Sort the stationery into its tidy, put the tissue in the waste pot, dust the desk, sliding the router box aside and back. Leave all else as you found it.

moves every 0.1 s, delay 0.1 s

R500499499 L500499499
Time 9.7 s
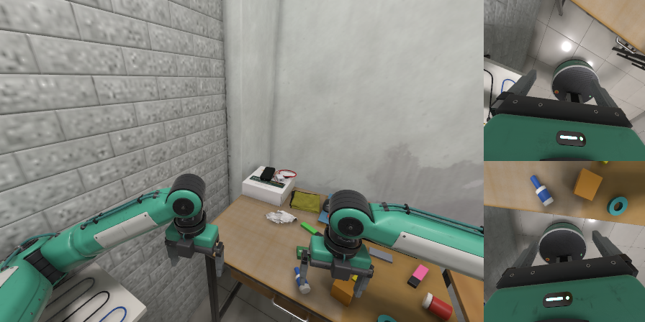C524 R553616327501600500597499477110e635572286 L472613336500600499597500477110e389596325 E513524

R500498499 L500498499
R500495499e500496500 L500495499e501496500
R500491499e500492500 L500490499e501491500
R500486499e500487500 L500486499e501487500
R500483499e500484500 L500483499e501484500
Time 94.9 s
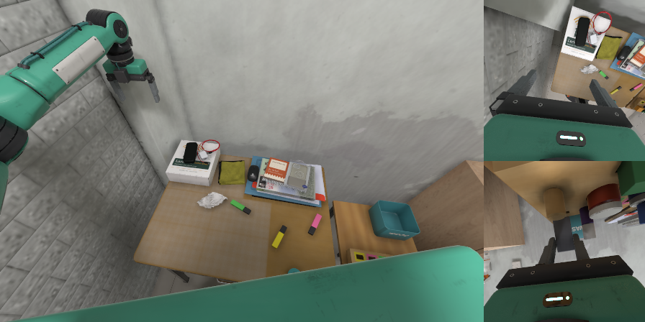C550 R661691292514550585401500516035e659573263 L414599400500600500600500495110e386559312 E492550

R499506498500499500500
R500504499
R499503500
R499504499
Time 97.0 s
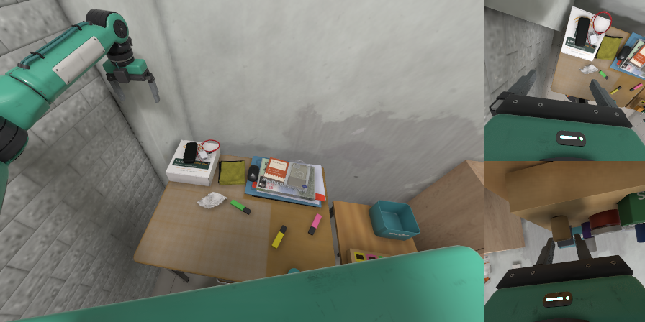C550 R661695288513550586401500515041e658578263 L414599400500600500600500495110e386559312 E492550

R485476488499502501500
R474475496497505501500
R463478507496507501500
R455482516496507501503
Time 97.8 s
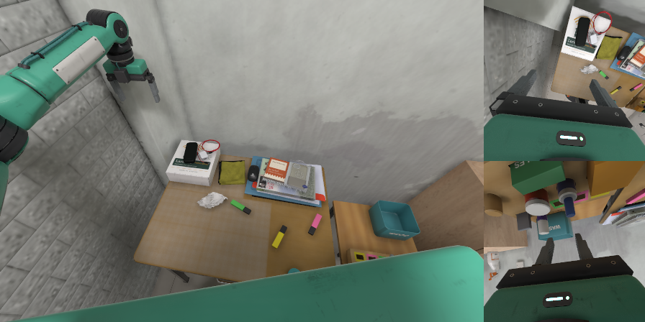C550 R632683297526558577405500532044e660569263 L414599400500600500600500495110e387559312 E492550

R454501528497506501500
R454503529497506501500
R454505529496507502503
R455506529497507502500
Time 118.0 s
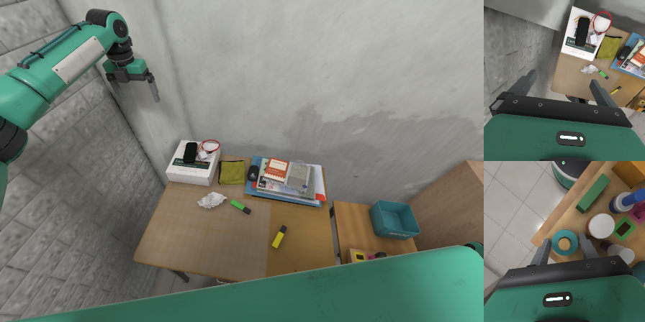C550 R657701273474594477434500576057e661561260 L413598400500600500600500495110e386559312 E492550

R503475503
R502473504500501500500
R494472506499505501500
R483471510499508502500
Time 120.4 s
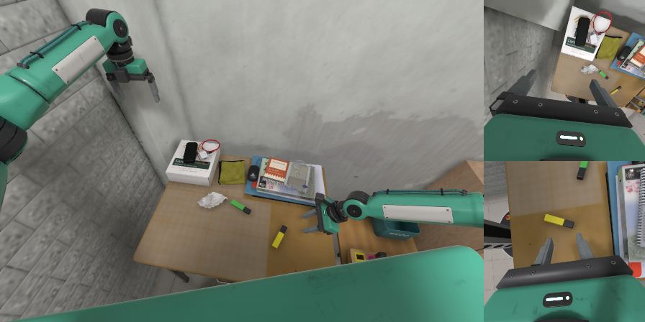C550 R556685327447585508516501599046e649582287 L414598399500600500600500495110e386558311 E492550

R449506525501511503500
R450506524501511503500
R449507525501512502500
R451507525501512502500e467537518
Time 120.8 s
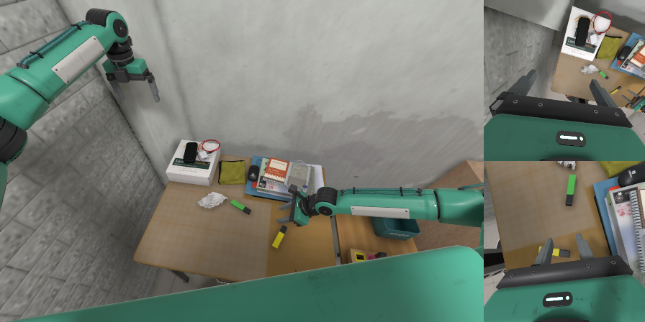C550 R535689338446582518532500595046e638597296 L414598399500600500600500495110e386558311 E492550

R451508525501511503500
R451509525501511503500
R455511523501511502500
R462511520501510501500
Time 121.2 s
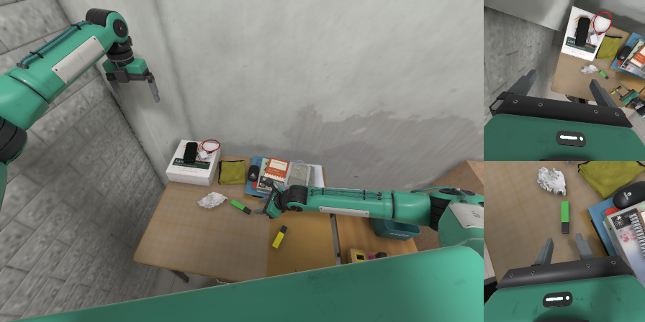C550 R513694350447580529548500588046e623612301 L414598399500600500600500495110e387558311 E492550

R473510514501508501500
R483508509501505501500
R492507504501503500500
R496505502
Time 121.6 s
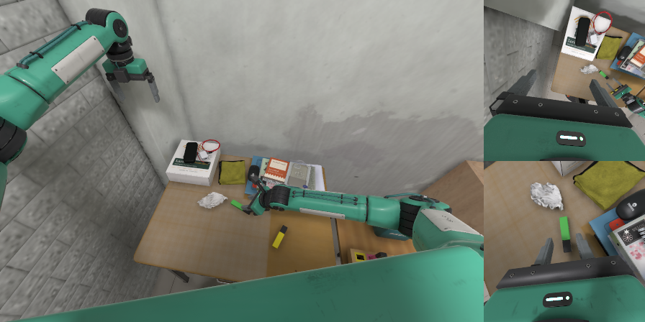C550 R506697354448579533554500584046e614620301 L414598399500600500600500495110e387558311 E492550

R499503500
R500502499
hold
hold
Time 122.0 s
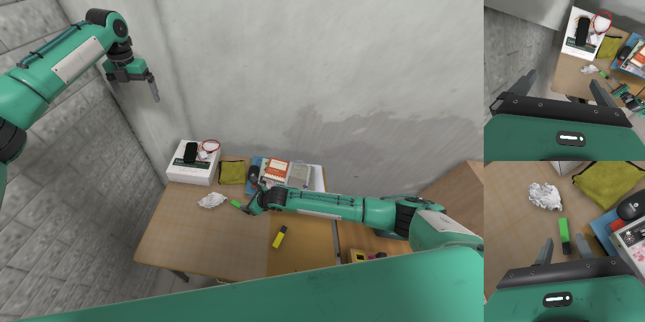C550 R506698354449579533554500584046e613621301 L414598399500600500600500495110e387558311 E492550

hold
hold
hold
R501499499
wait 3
R498506500
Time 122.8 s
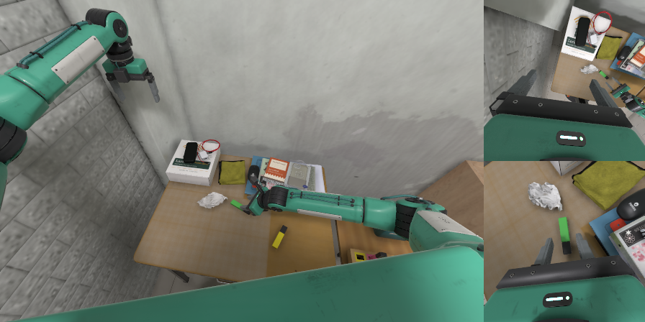C550 R506698354449579533554500584046e613621301 L414598399500600500600500495110e387558311 E492550

R496513501
R494517501
R494518502
R495517503
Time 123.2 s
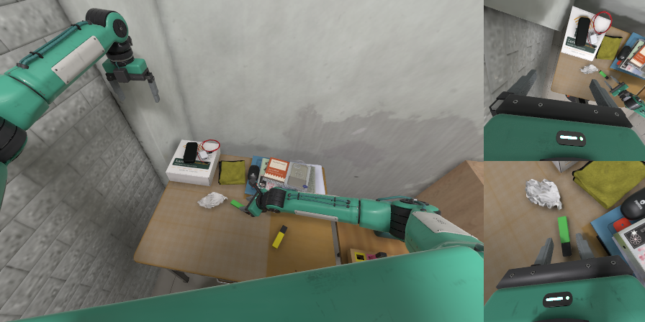C550 R504704355449579533554500584046e609624301 L414598399500600500600500495110e387558311 E492550

R495516502
R495514502
R496512501
R498506501
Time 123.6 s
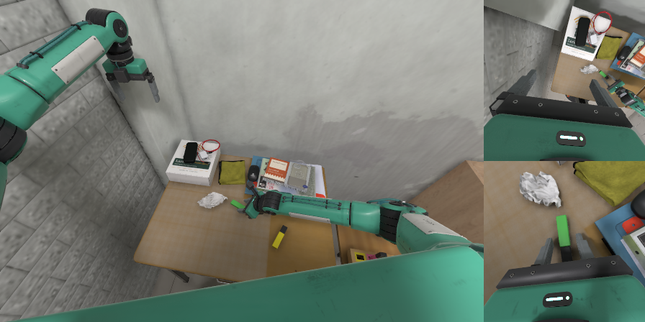C550 R502711356449579533554500584046e605626301 L414598399500600500600500495110e387558311 E492550

hold
R500499499500501501500
R500499499500501501468
hold
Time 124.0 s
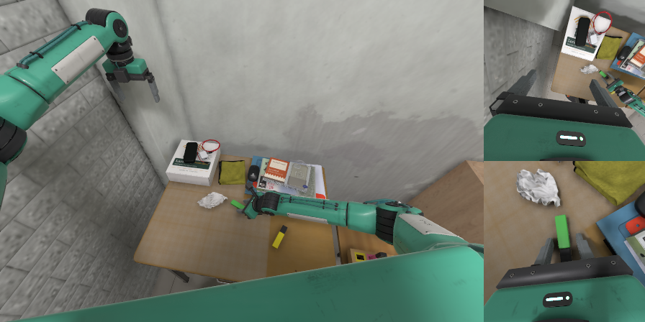C550 R502712356448579533554500584046e605627301 L414598399500600500600500495110e387558311 E492550

R500499499
hold
R500498499
R500493499
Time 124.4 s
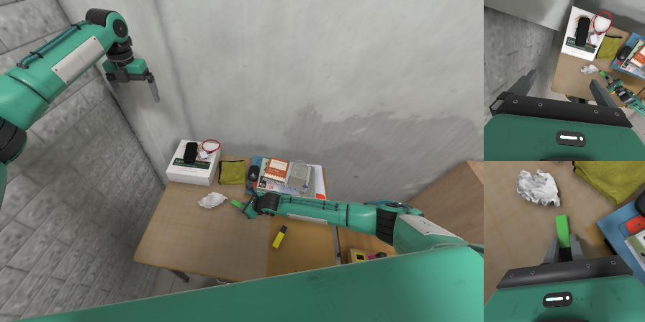C550 R502712356448579533555500584023e605627301 L414598399500600500600500495110e387558311 E492550

R500486499e503493506
R501480499
R501477499
R500479499
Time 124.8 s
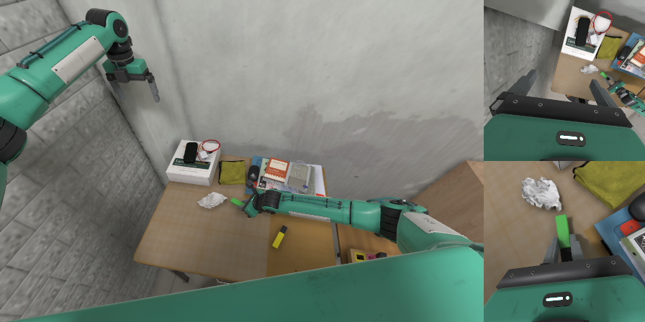C550 R502704356448579533555500584023e608624302 L414599399500600500600500495110e387559311 E492550

R500484499
R500492499
hold
hold
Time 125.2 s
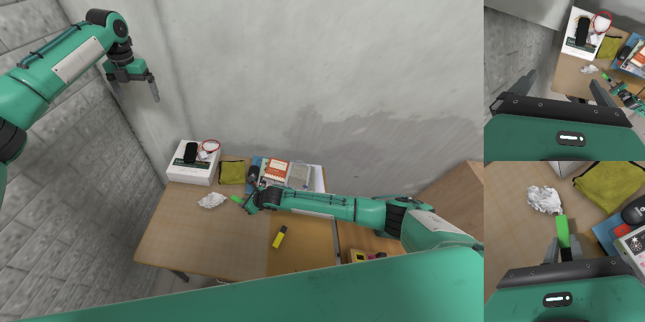C550 R502701356448579533555500584023e609623302 L414599399500600500600500495110e387559311 E492550

hold
R507495498499502497500
R516491496496505494500
R530490493494508491500
R542491490492509489500
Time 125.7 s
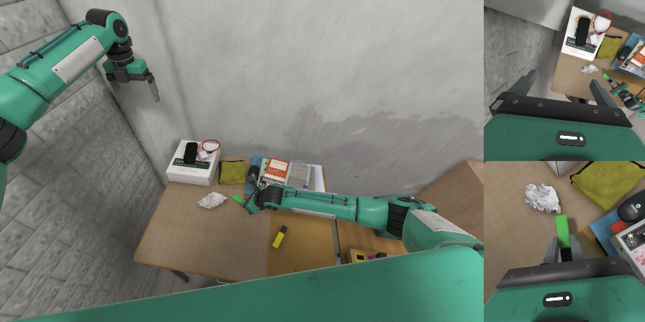C550 R506699355454583533559500581023e612621302 L414599399500600500600500495110e387559311 E492550

R550492487491510489500e524482498
R553492485490511489500e525480497
R554493483489512489500e525480495
R553493483489511489500
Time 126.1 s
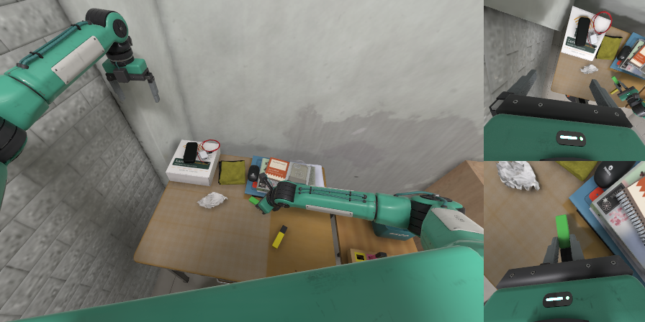C550 R527696350473592527570500571023e623613299 L414598399500600500600500495110e386558311 E492550

R553493482489511490500
R553493481488511490500
R554494480487511490500
R554494480487511491500
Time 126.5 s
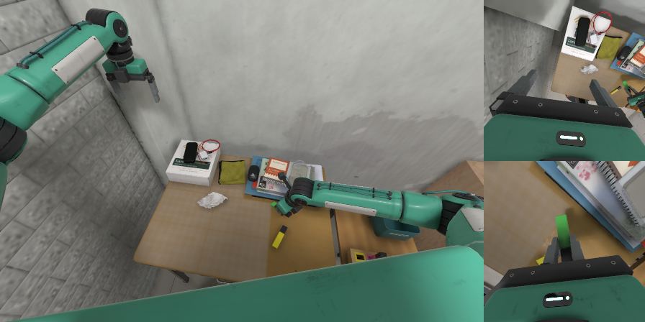C550 R549693343490599514581500559023e633605295 L414598399500600500600500495110e386559311 E492550

R554493481487511492500
R554493481487511492500
R555493482487511493500
R555494482487511494500e516478490
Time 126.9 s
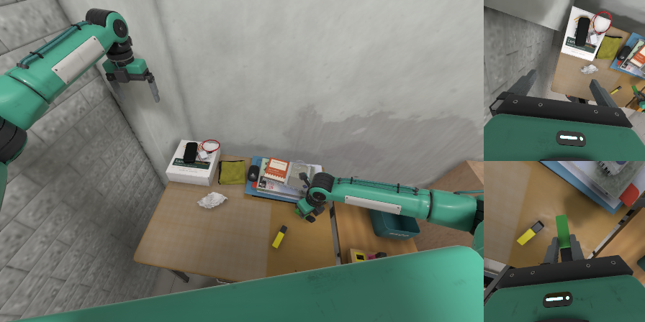C550 R572690335503600496589499545023e642596289 L414598399500600500600500495110e386559311 E492550

R555493483487510494500
R554493483487510494500
R554493483486510495500
R553493482486511496500
